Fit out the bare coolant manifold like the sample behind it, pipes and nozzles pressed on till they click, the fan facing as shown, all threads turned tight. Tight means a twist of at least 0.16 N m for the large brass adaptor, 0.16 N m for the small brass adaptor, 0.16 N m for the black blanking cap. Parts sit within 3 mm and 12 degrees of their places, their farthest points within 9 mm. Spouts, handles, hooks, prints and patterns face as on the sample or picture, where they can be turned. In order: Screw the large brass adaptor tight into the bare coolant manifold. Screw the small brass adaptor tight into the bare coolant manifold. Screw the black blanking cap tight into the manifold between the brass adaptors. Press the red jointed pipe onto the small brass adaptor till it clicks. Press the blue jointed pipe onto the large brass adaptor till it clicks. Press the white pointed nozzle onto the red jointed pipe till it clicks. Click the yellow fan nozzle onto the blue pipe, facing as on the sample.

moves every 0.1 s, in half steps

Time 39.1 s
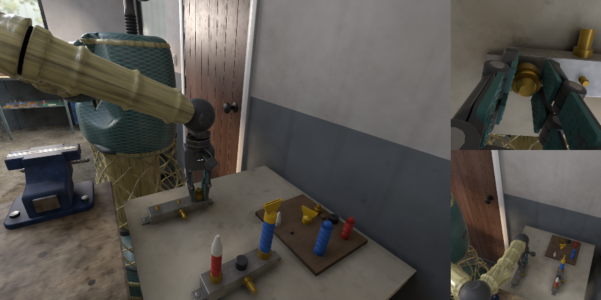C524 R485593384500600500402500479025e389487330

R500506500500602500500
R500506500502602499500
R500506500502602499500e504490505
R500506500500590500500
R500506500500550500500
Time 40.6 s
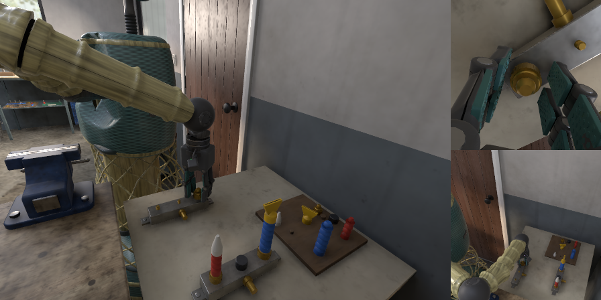C524 R484593383500600500403500526040e389484331

R501500502500396500500e496520493
R501500502500398500500
R498500501498398501500
R500500500500398500500e495518494
R501500502500396500500
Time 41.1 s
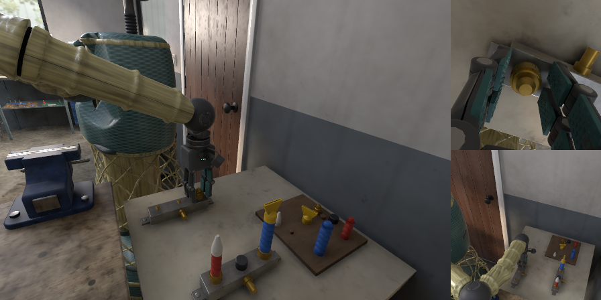C524 R485593384500600500425500434040e388489329

R500500500500396500500
R500500500500396500500e495516494
R501500502500396500500
R500500500500398500500
R500500500500398500500e496514495
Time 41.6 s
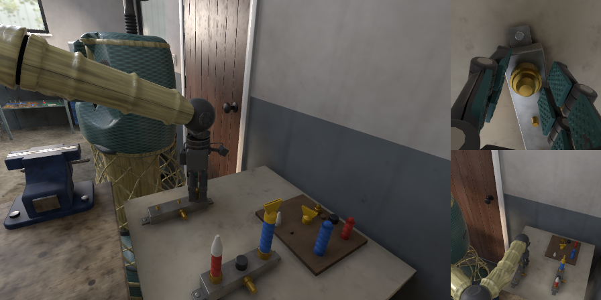C524 R485593383500600500513500401040e387492328

R500500503500396500500
R501500502500396500500
R500500500498398501500e496512495
R500500500498398501500
R500500500500396500500
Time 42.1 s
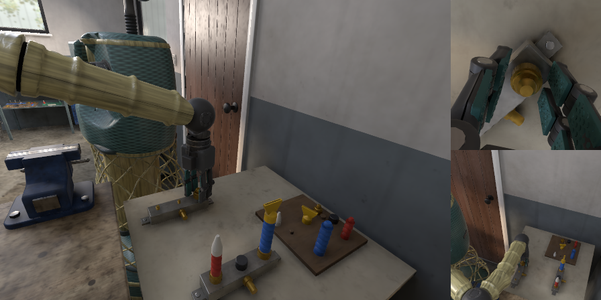C524 R484593384500600500585500447040e386496327

R501500502500396500500e496512495
R501500502500396500500
R500500500500396500500
R500500500500398500500e499510498
R498500501498404501500
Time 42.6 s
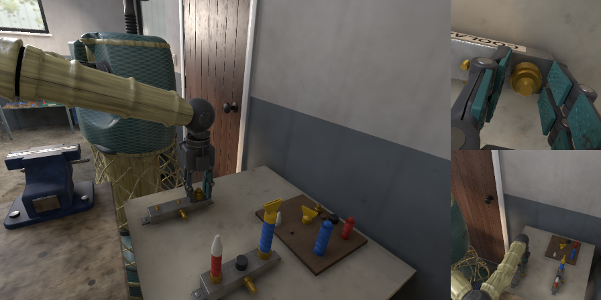C524 R485593384500600500586500550040e385498326

R500500500498440501500
hold
R501500502500498500500
hold
R500498500500500500460
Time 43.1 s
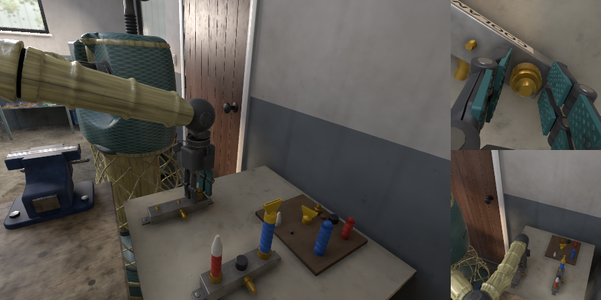C524 R485593384500600500570500571040e386499326

hold
hold
hold
R498500501500508500500
R498500501500542500500e500502500
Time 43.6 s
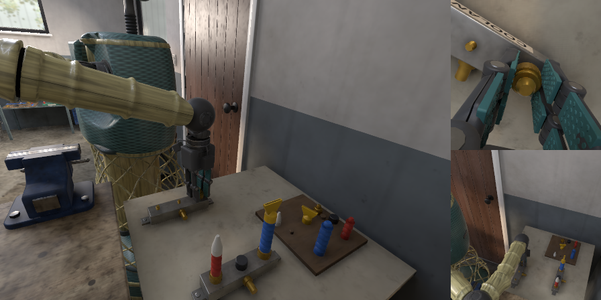C524 R485593384500600500572500570025e385498326

R500500500500578500500
R500500500500598500500
R500500500500604500500e501494502
R500500500502604499500
R498500501502604499500
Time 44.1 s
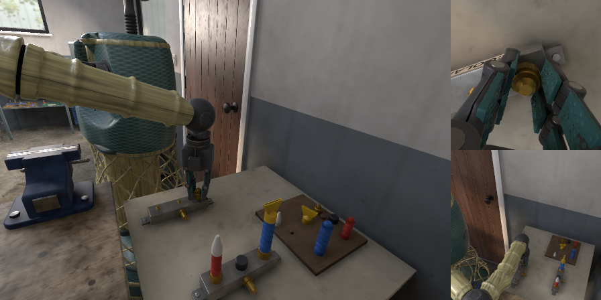C524 R485593384500600500598500480025e386497327

R498500501500604500500
R498500501500604500500e503492503
R500500500499602498500
R500500500499604498500
R500500500500604500500e504490505
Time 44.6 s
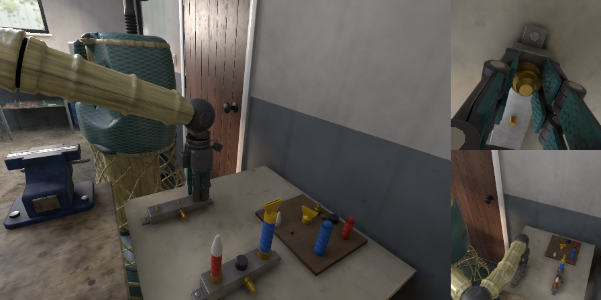C524 R485593384500600500537501407025e386494328

R500500500500602500500
R500500500499604498500
R500500500500604500500e504490505
R500500500500604500500
R500500500500604500500
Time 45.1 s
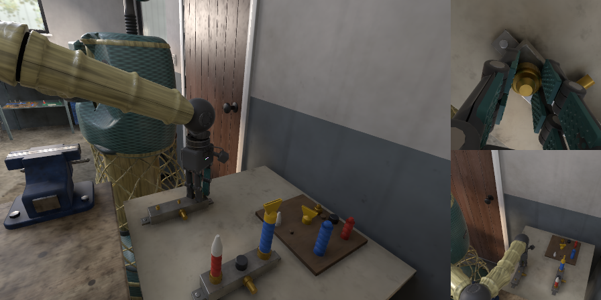C524 R485593384500600500444500417025e387490329

R500500500500604500500e504488505
R500500500500604500500
R500500500500604500500
R500500500500604500500e504486505
R500500500500604500500
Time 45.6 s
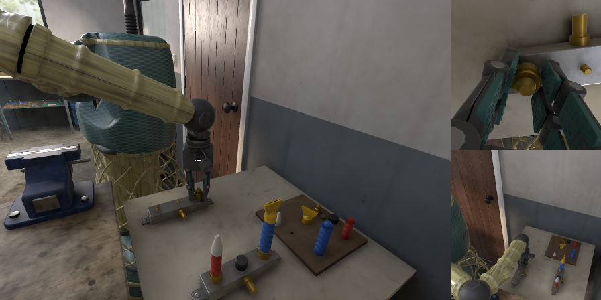C524 R485593384500600500400500501025e388486330

R500500500500604500500
R500500500500604500500e504484507
R500500500500600500500
R500500500500564500500
R500500500500524500500
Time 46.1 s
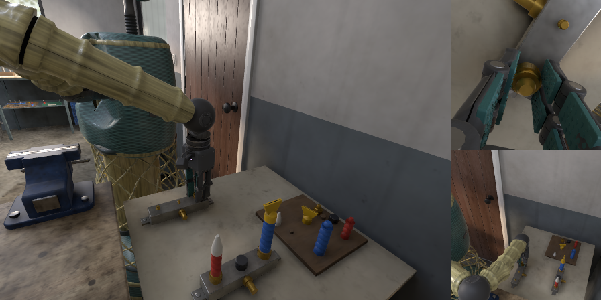C524 R485594384500600500430500571025e390482332

hold
hold
R500500500500500500515
hold
hold
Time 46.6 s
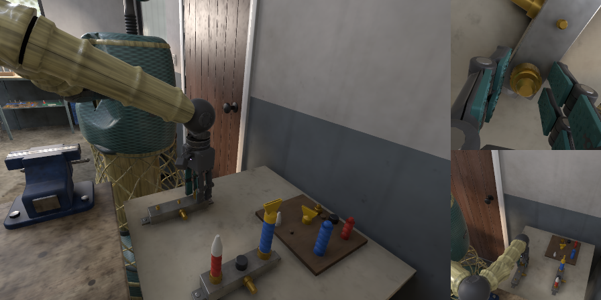C524 R484594383500600500431499572040e390482332

hold
R500500503499494498500
R500500503500460500500e498514494
R500498500500420500500
R500500497500400500500
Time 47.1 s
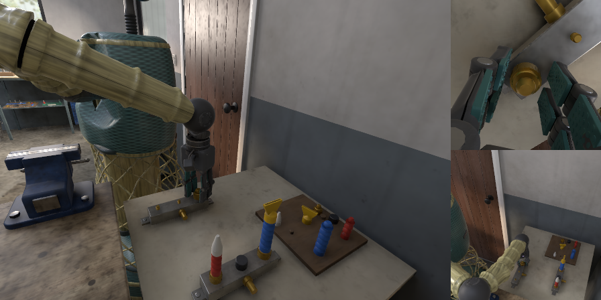C524 R484593383500600500408500538040e389484331

R500502500500396500500
R500500503498398501500e496518493
R501498502498398501500
R500500500500396500500
R500500500500398500500
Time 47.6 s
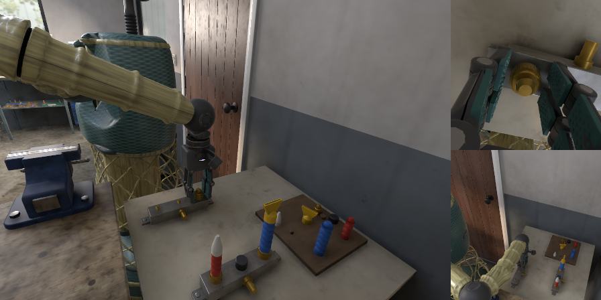C524 R484594383500600500417500445040e388488330

R501500502500398500500e494518492
R501500502500396500500
R500500500500396500500
R498500501500398500500e496514495
R498500501500396500500
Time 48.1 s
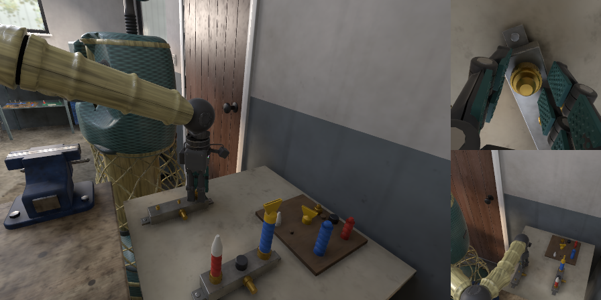C524 R484594384500600500499500400040e387492328

R500500500498396501500
R501500502498396501500e499514496
R501500502500398500500
R500500500500398500500
R500500500500396500500
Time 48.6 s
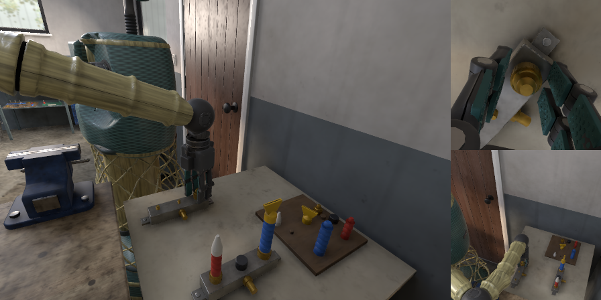C524 R484594383500600500583500444040e386495327

R501500502500396500500e496514495
R500500500498398501500
R500500500498398501500
R501500502500396500500e497514497
R501498502500396500500
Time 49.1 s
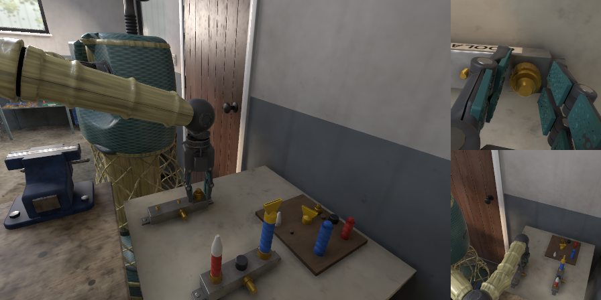C524 R485594384500600500593500538040e385498326

R500500500500402500500
R500498500498436501500
hold
R501500502500496500500
hold
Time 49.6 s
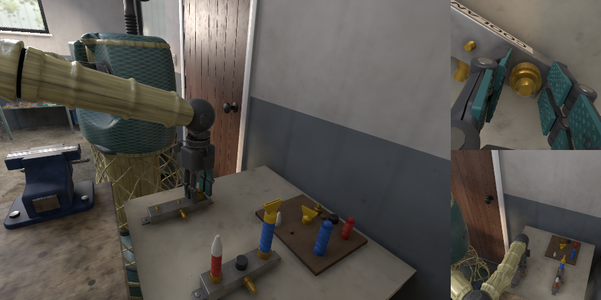C524 R485594384500600500571500570040e385499326

hold
R498498501500502500460
hold
R500500500
hold
